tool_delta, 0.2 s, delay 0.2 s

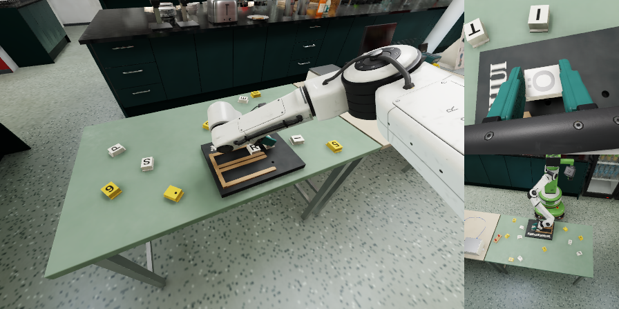R 134 426 480, 74 60 30, 38 0 -92, 43. Base. Head -29 47. Camera 493, 0 73 68, 100 0 0

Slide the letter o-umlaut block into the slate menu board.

R493500504500500500491 B500500500
